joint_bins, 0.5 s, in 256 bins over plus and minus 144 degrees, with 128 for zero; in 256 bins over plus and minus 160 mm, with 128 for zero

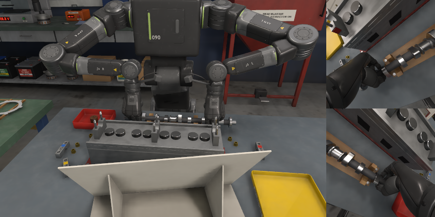R joints 63 39 -96 129 50 -87 93, 253 -96 44, -47 -1 -88, 88 1 -47, 3, tips 16 34 123, 16 60 125, 6 44 68, -10 40 61, -21 39 55. L joints 72 58 -107 134 50 -74 86, 252 193 44, -47 0 -88, -88 -2 47, 5, tips 15 -32 124, 16 -60 126, 7 -44 68, -9 -40 60, -21 -39 54. Torso joints 342. Base. Camera 1079 128 582, -86 -13 -50, -13 99 -2

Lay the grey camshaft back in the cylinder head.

137 129 136 132 141 122 128 0 128 128 128 128 128 128 128 128 126 128 129 127 128 129 126 139 129 134 132 142 122 126 0 128 128 128 128 128 128 128 128 126 127 127 127 128 127 127 128 128 128 128
